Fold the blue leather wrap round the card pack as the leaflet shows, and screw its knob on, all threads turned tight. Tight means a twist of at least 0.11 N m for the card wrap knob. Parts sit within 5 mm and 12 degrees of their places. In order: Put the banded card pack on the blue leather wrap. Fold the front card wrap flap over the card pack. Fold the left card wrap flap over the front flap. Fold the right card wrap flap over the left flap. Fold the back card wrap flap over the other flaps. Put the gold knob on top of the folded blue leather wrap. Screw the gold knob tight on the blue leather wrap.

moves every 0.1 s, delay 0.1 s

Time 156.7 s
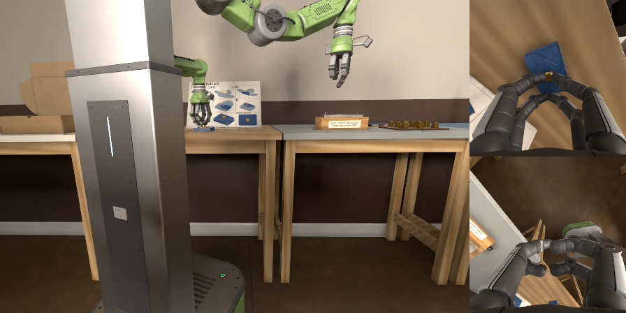C512 R594479460500600500448500415000t501500647i518511609m482511609r482489608e525440435 L460516535501600501428501431006t519512646i518490645m482495646r482507646e412446473

L507503503500557501500
L507503502500557500500
L508503500500557500500
L508503498501558500500
L508503495501558500500
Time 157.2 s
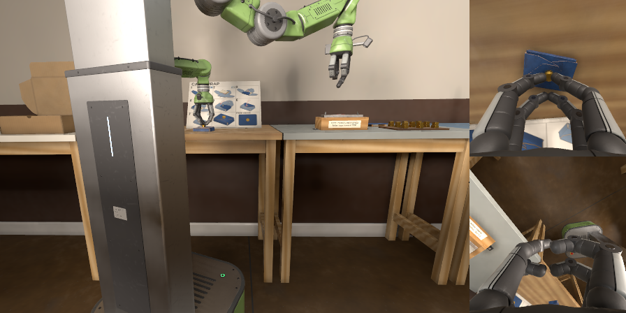C512 R594479460500600500448500415000t501500647i518511609m482511609r482489608e525439435 L464516536500600500404501528006t519512645i518490645m482495646r482507646e415449477

L507503493501557500500
L506503492500557500500
L504503491500557499500
L503503490500558499500
L500503489500558500500
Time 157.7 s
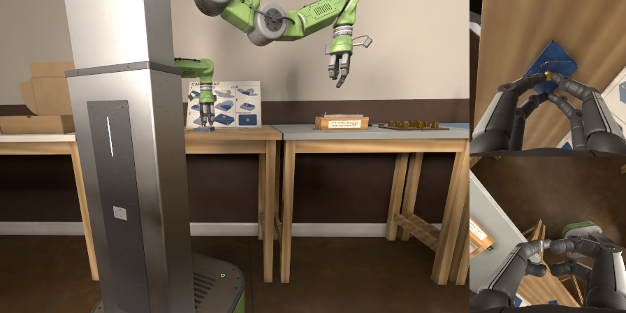C512 R594479460500600500448500415000t501500647i518511609m482511609r482489608e525439435 L467516533500600500466500594006t519512645i518490645m482495646r482507646e416451476

L498503488500557500500
L496503489500557499500
L494503490499558499500
L493503491499553500500
L495503494500534500500
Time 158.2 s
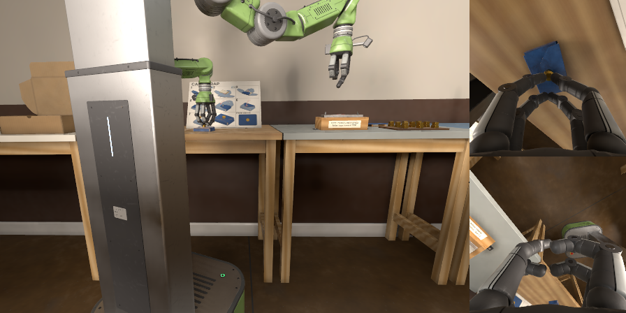C512 R594479460500600500448500415000t501500647i518511609m482511609r482489608e525439435 L466516528500600500572500570005t519511645i518490645m482495646r482507646e413453473

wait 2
Li501504498
Lt499498500i501503499m500505498r500495498
L498500498t500499500i500501500m500502499r500498499
L498496498t500501500i500500501m500499500r500501500
L499495499t500502500i500499500m500499500r500501500
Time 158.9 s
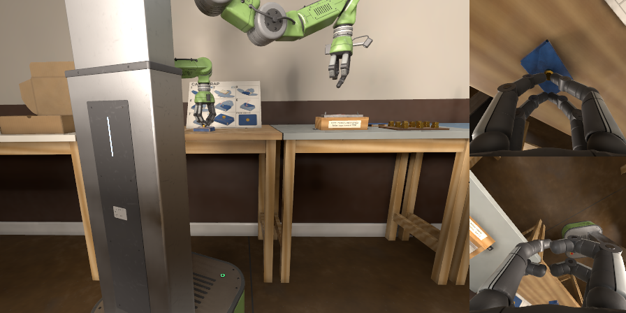C512 R594479460500600500448500415000t501500647i518511609m482511609r482489608e525439435 L465516528500600501584500554005t519511645i518490645m482495646r482507646e412454471

L500494500499497499500t500503500i500498500m500498500r500502500
L501496501499486499500t500509501i500491500m500488500r500511500
L503498503500473500500t500507501i500492501m500487500
L504500506500459500500i500493501
L505500508500449500500r500504500
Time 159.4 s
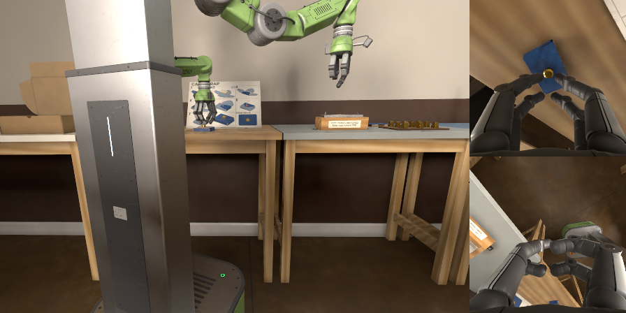C512 R594479460500600500448500415000t501500647i518511609m482511609r482489608e524439435 L466514528500600500571500570019t519519646i518484646m482485646r482516646e413453472

L504499509500444500500
L501499509500443500500
L499499510500443500500
L497499510500443500500
L494500508500443500500
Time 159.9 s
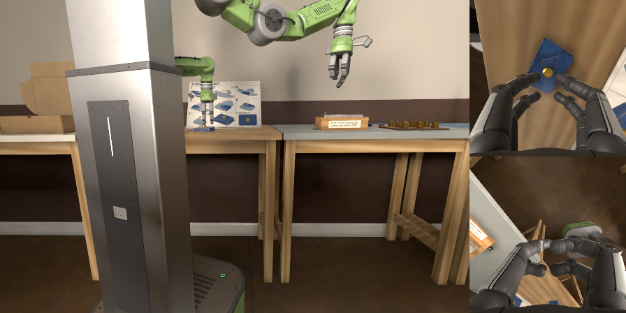C512 R594479460500600500448500415000t501500647i518511609m482511609r482489608e524439435 L468514533500600500479500598023t519520646i518480646m482480646r482519646e416450476

L492500507500443500500
L491499506500444500500
L491499504500443500500
L490500501500443500500
L489500500500443500500
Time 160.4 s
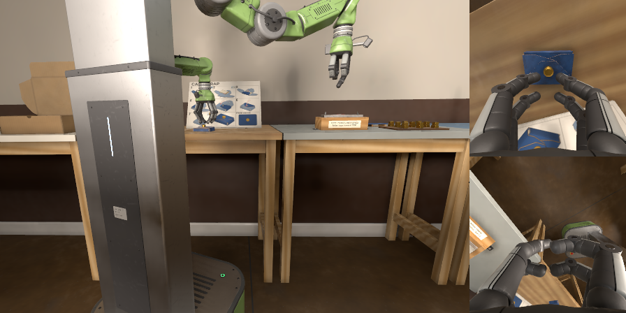C512 R594479460500600500448500415000t501500647i518511609m482511609r482489608e524439435 L465514537500600500405501530023t519520646i518480646m482480646r482520646e416447477

L489500498500443500500
L490499496500444500500
L492500494500443500500
L493500492500443500500
L495500491500443500500
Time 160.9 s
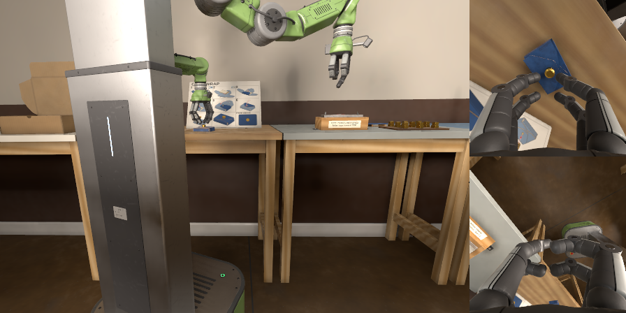C512 R594479460500600500448500415000t501500647i518511609m482511609r482489608e524439435 L460514536501600500427500432023t519520646i518480646m482480646r482520646e413443475

L496500491500443500500
L498502491500443500500
L500505491500443500500
L502506492500443500500
L503505493500447500500
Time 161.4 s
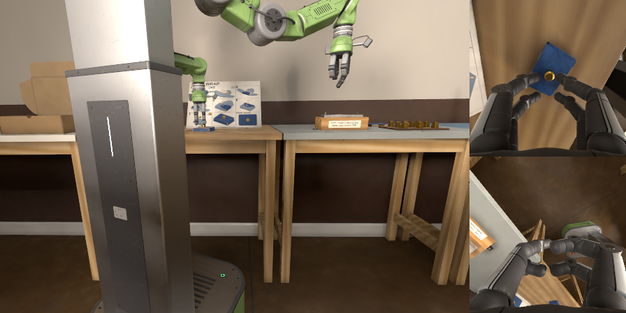C512 R594479460500600500448500415000t501500647i518511609m482511609r482489608e524439435 L459516531500600500523500403023t519520646i518480646m482480646r482520646e411440472

L502503495500467499500
L500501497500488499500
L499499499500498500500
hold
hold
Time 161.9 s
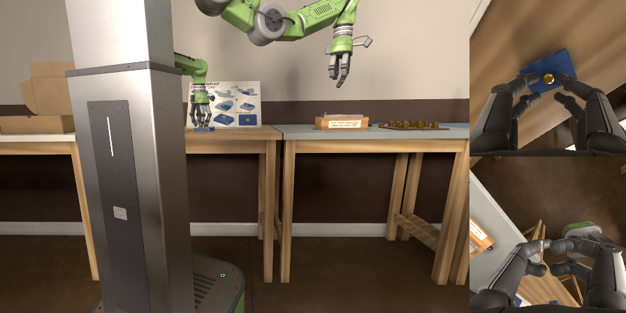C512 R594479460500600500448500415000t501500647i518511609m482511609r482489608e524439435 L460517529500600500568500427023t519520646i518480646m482480646r482520646e411439471

L499500499t500498500i500502500m500502500r500498500
L498500498t500496500i500504500m500505500r500496500
L498500498t500496500i500504500
Lt500496500i500504500m500505500r500496500
Lt500496500i500504500m500505500r500496500
Lt499501500i500502500m500505500r500496500
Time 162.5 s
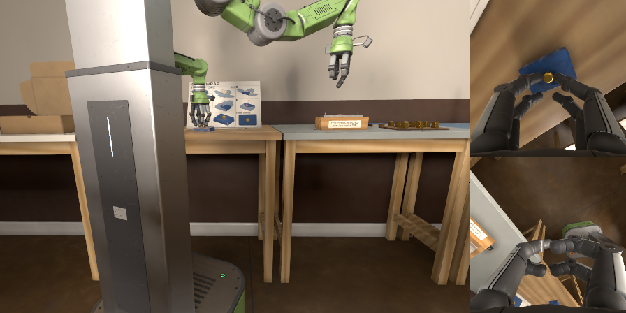C512 R594479460500600500448500415000t501500647i518511609m482511609r482489608e524439435 L459517529500600500568500426016t519516646i518484646m482485646r482516646e411439471

Li500499500m500505500r500496500
Lm500505500r500496500
Lm500505500r500496500
Lm500505500r500496500
Lr500496500
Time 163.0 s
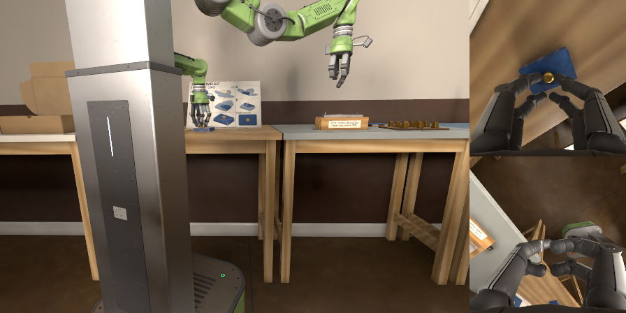C512 R594479460500600500448500415000t501500647i518511609m482511609r482489608e524439435 L459517529500600500568500426017t518517647i518484647m482492647r482510646e411439471

Lr500496500
Lt500495498i500508497m500507496r500494497
Lt500485494i500522491m500521488r500480489
Lt500499500i500502500m500504499r500497499
Lt500491496i500514494m500516492r500484492
Lt500486494i500520491m500522488r500478489
Li500521490r500478488
Lt501490496i500515494m500518491r500483492
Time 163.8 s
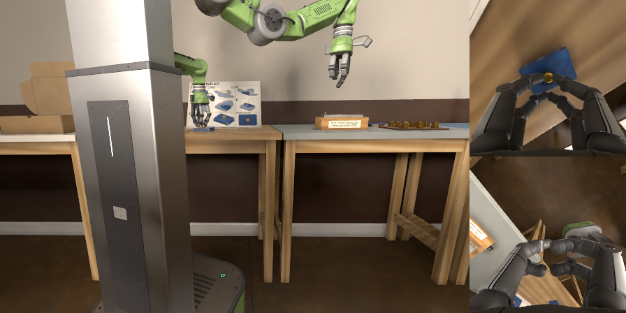C512 R594479460500600500448500415000t501500647i518511609m482511609r482489608e524439435 L459517529500600500568500426007t518512645i518489645m482496646r482506646e411439471

Lt500497499i500507497m500514493r500487494
Li500509497m500515493r500486494
L498503498t500500501i500503499m500509496r500491496
L498504498500502500500
L497505499500510500500
L495505500499520500500
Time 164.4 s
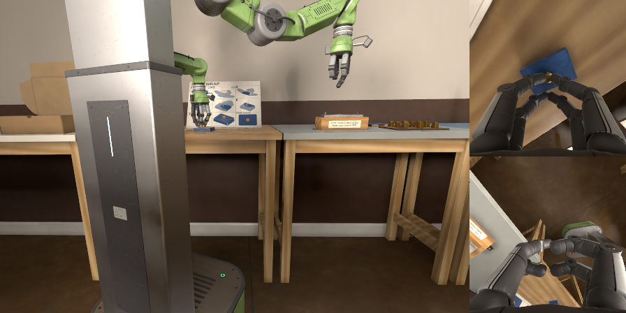C512 R594479460500600500448500415000t501500647i518511609m482511609r482489608e525439435 L460517529501600501565500424004t518510644i518490644m482495647r482507646e411439471

L494505503499531501500
L494505505499540501500
L495505506500544501500
L495505506500544501500i500502500
L496505506500545501500r500491496
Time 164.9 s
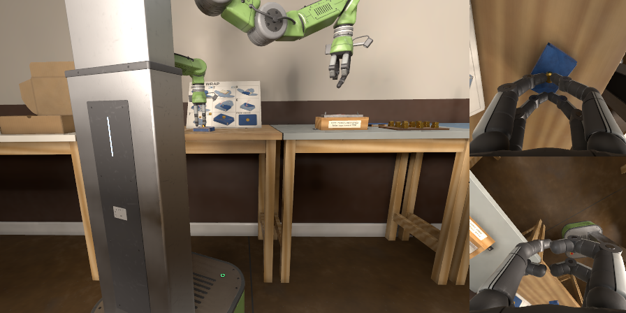C512 R594479460500600500448500415000t501500647i518511609m482511609r482489608e525439435 L459517532502600501507501400004t519511644i518491644m482495647r482507646e411440471

L497505507500545501500
L499505507500544502500
L501505506500544502500
L502505505500545501500
L503505505500544501500
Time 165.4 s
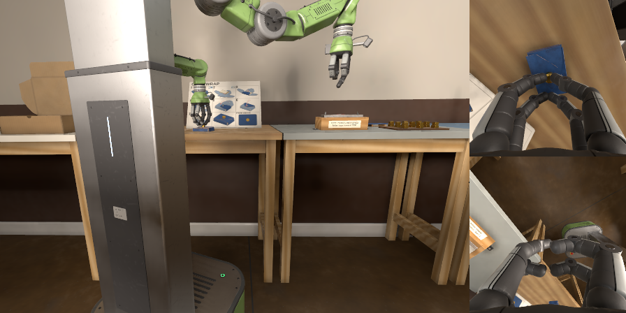C512 R594479460500600500448500415000t501500647i518511609m482511609r482489608e524439435 L460517535501600500432501426004t519511644i518491644m482495647r482507646e413443474

L503505504501544501500
L504505503501545501500i500503499
L505504502500545500500
L506504501500544500500m500510496r500490496
L507503499501544500500
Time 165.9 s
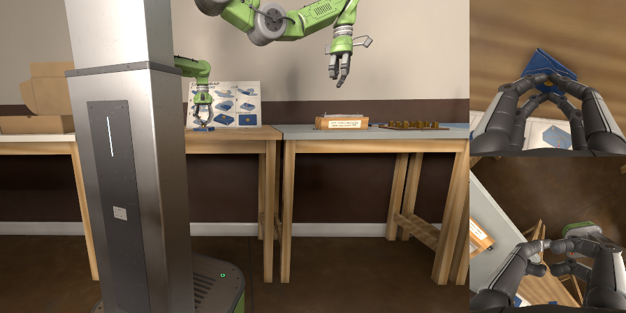C512 R594479460500600500448500415000t501500647i518511609m482511609r482489608e525439435 L463517537501600499400501499001t519509644i518492644m482495647r482507646e415445477

L507503498501545500500
L506501497501545500500t500499500i500503499m500511495r500488495
L505500495500544500500t500497499i500504499m500512495r500486495
L505500493500544500500t500496499i500505499m500513494r500485494
L504501493500544500500t500496498i500506498m500515493r500484493
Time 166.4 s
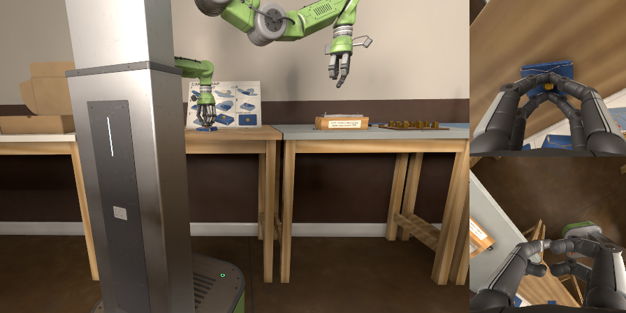C512 R594479460500600500448500415000t501500647i518511609m482511609r482489608e524439435 L466518536500600500430500572000t518509644i518495643m482495647r482506647e416447477

L503501493500544500500t500495498i500507497m500516492r500483492
L502501493500541500500t500500502i500498503m500501500r500498500
L500501494500525500500i500499503
L499501497499509500500t500498501
Lt500496500i500502501r500497499
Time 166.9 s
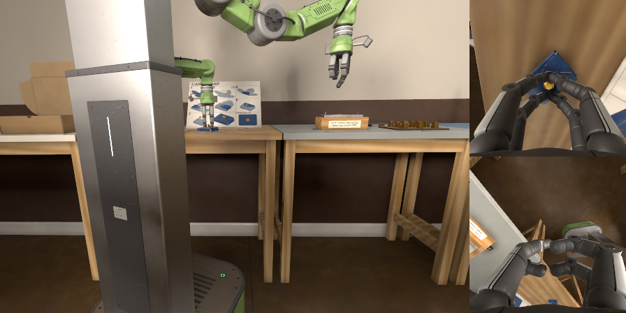C512 R594479460500600500448500415000t501500647i518511609m482511609r482489608e524439435 L468517533500600501486499599000t518509646i518494646m482494648r482507648e416448476

Lt500495498i500507497m500509495r500490495
Lt500486493i500521489m500523487r500476487
Lt500477486i500532478m500534477r500465477
Lt500476485i500534476m500536474r500463474
L499498500500500500500t500477486i500532478m500534476r500466476e501493501
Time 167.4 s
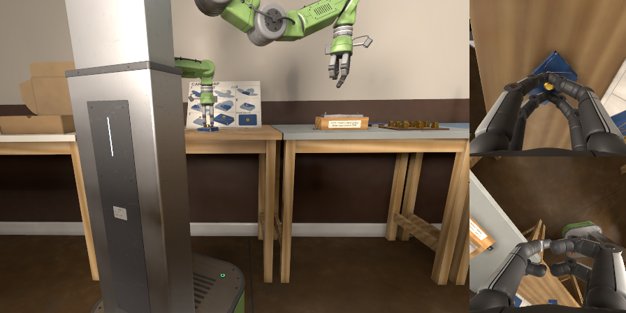C512 R594479460500600500448500415000t501500647i518511609m482511609r482489608e524439435 L468518533500600500487500599000t518506646i518496646m482495647r482505646e416448476

L499495500t500489493i500518488m500520487r500480487
L500492500t500506499i500496498m500497497r500503497
L501492500500499500500t500515501i500483501m500484500r500516500
L504493502500497500500t500514501i500482502m500483501r500517501
L504496502500495500500m500487502r500513502
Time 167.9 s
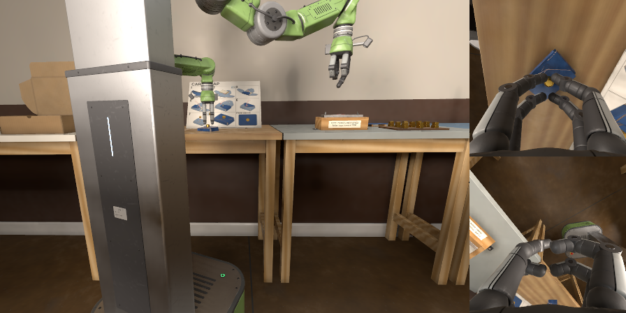C512 R594479460500600500448500415000t501500647i518511609m482511609r482489608e524439435 L469515533500600500486500599012t518516646i518488645m482487645r482513645e416446476

L504498502500495500500i500494501m500495501r500505501
L504499503500497500500i500499500
L504499502t500499500
Lr500499500
L500501500m500501500
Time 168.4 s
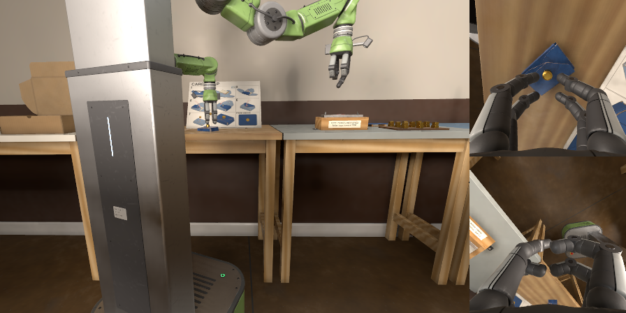C512 R594479460500600500448500415000t501500647i518511609m482511609r482489608e524439435 L471514534500600500480500598026t518521646i518479646m482479647r482521647e419445478

L499503500i500501500
L499505500m500501500r500499500
L499506499
L499505499
hold
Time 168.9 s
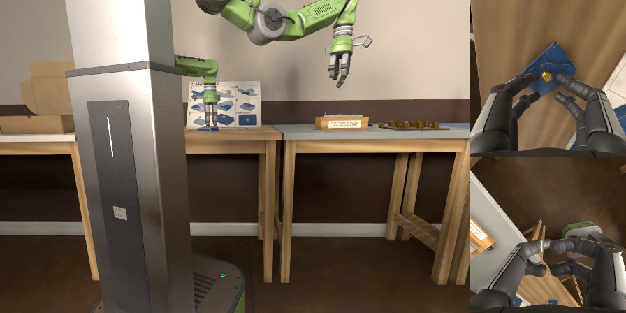C512 R594479460500600500448500415000t501500647i518511609m482511609r482489608e524439435 L471517534500600500480500598025t518521646i518480646m482480647r482520647e419446479

hold
Lm500501500r500499500
Lt500496501i500505500m500505500r500495500
L499500500m500505500
Lt500496500i500505500m500505500r500495500
Lt500494500i500502500m500506500r500495500
Li500499500m500505500r500495500
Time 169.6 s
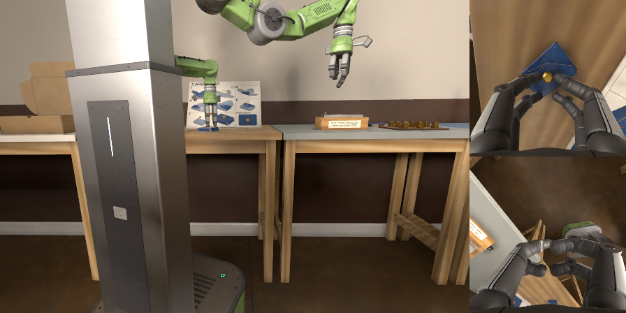C512 R594479460500600500448500415000t501500647i518511609m482511609r482489608e524439435 L472517534500600500480500598017t518517647i518484647m482484647r482515647e419446479

Lt500500499m500506500r500495500
Lt500501499m500506500r500495500
Lm500506500r500495500
Lm500505500r500495500
Lt500494498i500510497m500509496r500491496
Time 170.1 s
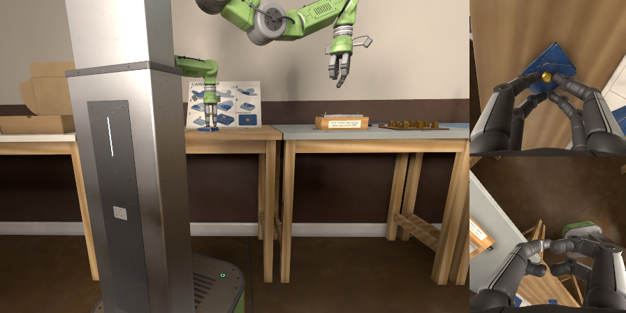C512 R594479460500600500448500415000t501500647i518511609m482511609r482489608e524439435 L472517534500600500480500598017t518515646i518483647m482493647r482508647e419446479

Lt500483493i500524489m500523486r500478487
Lt500475487i500535480m500533476r500467477
Lm500533477
L498502499t500484492i500527486m500529481r500471482
Li500527485r500471481
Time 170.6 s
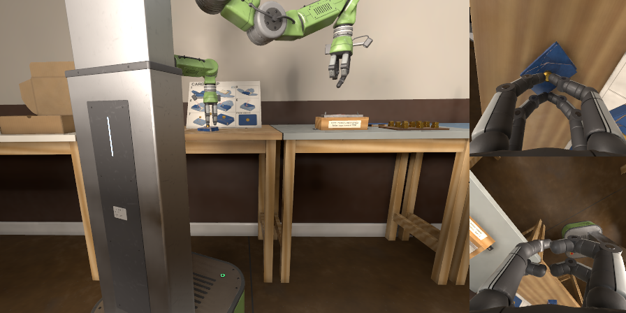C512 R594479460500600500448500415000t501500647i518511609m482511609r482489608e524439435 L472517535500600500480500598003t518508644i518489644m482496646r482505646e419446479

Lt500483491i500528484m500531480r500470480
Lt500482490i500529483m500532478r500469479
Li500531482r500468478
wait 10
L498504499500501500500
L499505499500506500500
L499505498500511500500
L499505497500517499500
L499505496500521499500
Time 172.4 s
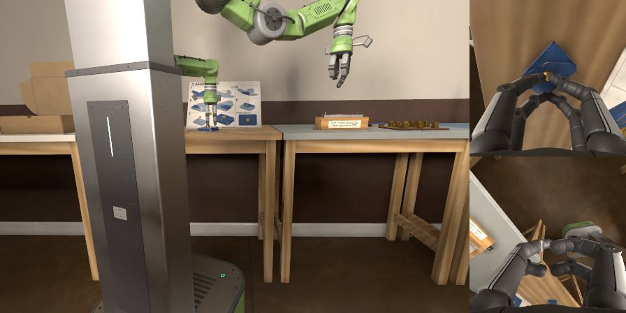C512 R594479460500600500448500415000t501500647i518511609m482511609r482489608e524439435 L472517534499600500491500600003t519508644i518489645m482496646r482505645e419446479

L498505497500515499500
hold
hold
L498505498500510500500
L498505496500520500500
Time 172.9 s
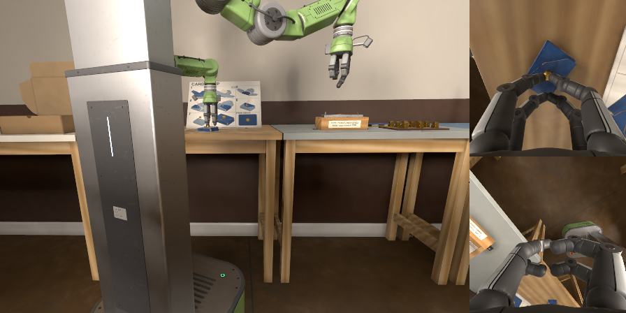C512 R594479460500600500448500415000t501500647i518511609m482511609r482489608e524439435 L472517533500600500509500600003t519508644i518489645m482496646r482505645e419447478

L497505495500530499500
L496505494500535499500
L496505496500525500500
hold
hold
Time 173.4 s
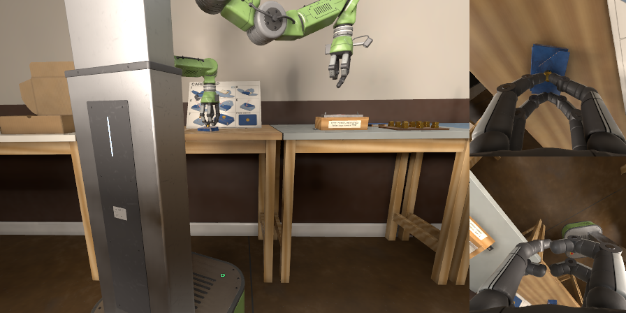C512 R594479460500600500448500415000t501500647i518511609m482511609r482489608e524439435 L471517531499600501551499586003t519508644i518489645m482496646r482505645e418448477

L497505499499501499500
hold
hold
L498502499t499481490i500530482
L498498499t499488494i500522489m500522486r500477486
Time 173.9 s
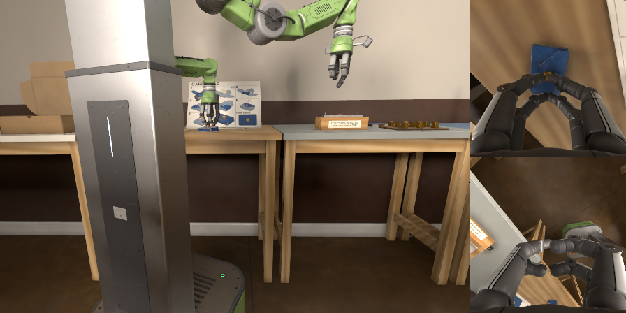C512 R594479460500600500448500415000t501500647i518511609m482511609r482489608e524439435 L471517531500600501553500585003t519508644i518489645m482496646r482505645e417448476

L498495500500499500500t499501500i500505498m500502497r500498497
L499493501500496499500t500511503i500492502m500486501r500513501
L500494502500488499500t500512502i500489502m500485501r500514501
L500497503500479500500r500512502
L501499505500468500500i500495501
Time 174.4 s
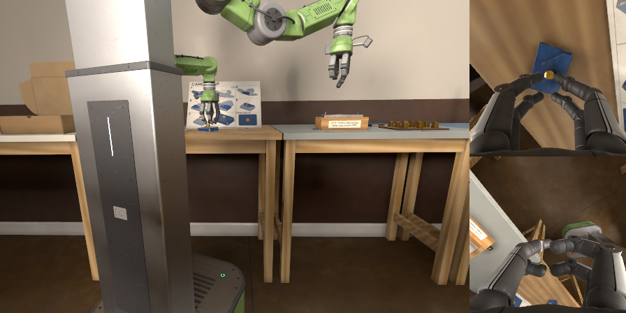C512 R594479460500600500448500415000t501500647i518511609m482511609r482489608e524439435 L471514532500600500542500591020t518519646i518483646m482484646r482516646e417447476

L500500506500459500500t500501500
L499500507500455500500t500499500
L499500507500458499500t500499500
L498502504500474499500
L499504501500490500500
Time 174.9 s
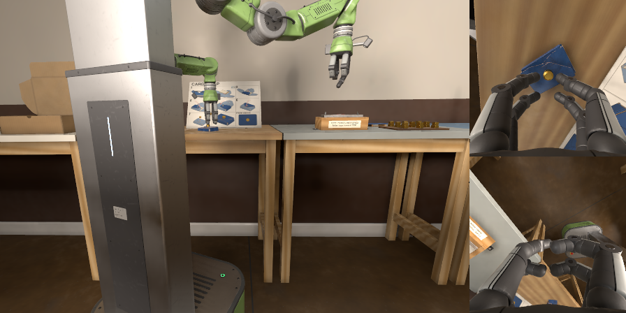C512 R594479460500600500448500415000t501500647i518511609m482511609r482489608e524439435 L472515536500600500472500596024t518520646i518480647m482480647r482520647e419445479

L499506499
L499505499
L499503499
hold
hold
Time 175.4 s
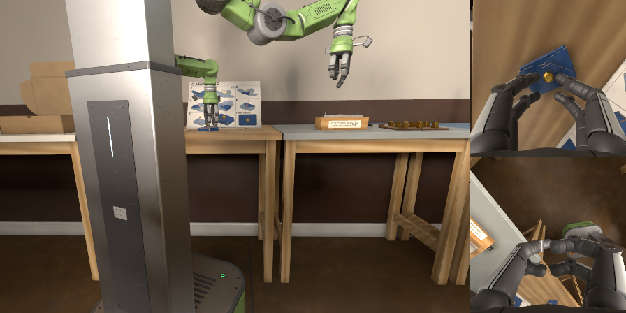C512 R594479460500600500448500415000t501500647i518511609m482511609r482489608e524439435 L472517536500600500468500595024t518520646i518480647m482480647r482520647e419445479

hold
L498500501t500496500i500505500m500505500r500495500
hold
L499500501t500496500i500505500m500505500r500495500
Lt500496500i500506500m500505500r500495500
Lt500496500i500501500m500505500r500495500
Lt500501500i500500499m500505500r500494500
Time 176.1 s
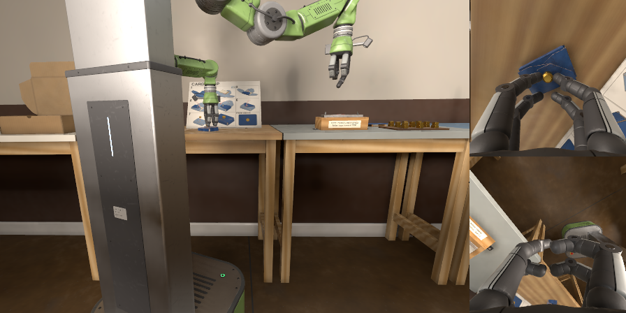C512 R594479460500600500448500415000t501500647i518511609m482511609r482489608e524439435 L472517536500600500468500595015t518515647i518484647m482486647r482513647e420445480

Lm500505500r500494500
Lm500505500r500494500
Lm500505500r500495500
Lt500496498i500506498m500506497r500494497
Lt500486494i500520492m500518490r500481489
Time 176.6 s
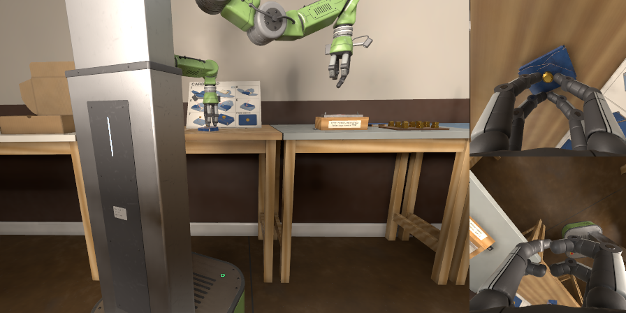C512 R594479460500600500448500415000t501500647i518511609m482511609r482489608e524439435 L472517536500600500468500595016t518516647i518484647m482492647r482506647e420445480

Lt500478489i500531483m500530480r500470479
Lt500476488i500534480m500533478r500467477
Lt500483492i500527485m500529482r500471481
Lt500484492i500526485
Lt500483491i500527484m500530481r500470480
Lt500482491i500528483m500531480r500469479
Lt500481490i500529482m500532479r500468478
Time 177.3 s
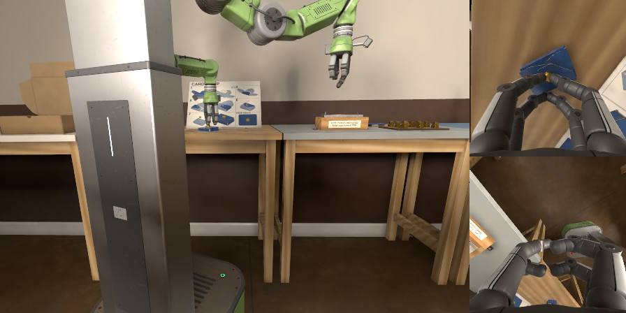C512 R594479460500600500448500415000t501500647i518511609m482511609r482489608e524439435 L472517536500600500468500595003t518509644i518490644m482495645r482504645e420445480

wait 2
L499503499
L499504499500501500500
L499505498500508500500
L500505497500517499500
L499505495500525499500
L499506494500532500500
L498506493500535500500
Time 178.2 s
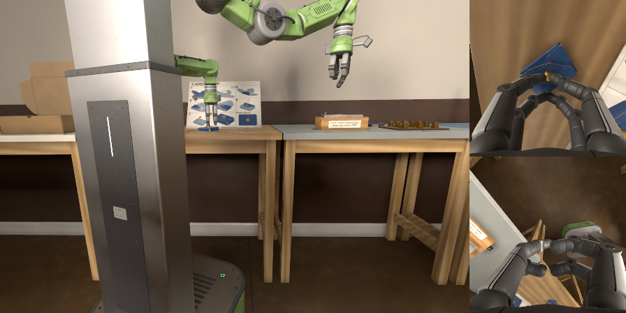C512 R594479460500600500448500415000t501500647i518511609m482511609r482489608e524439435 L472517535500600501489499599003t519509644i518490644m482495645r482504645e420446479

L497505494500534500500
L496505495499522500500
hold
L497505498499502499500
hold
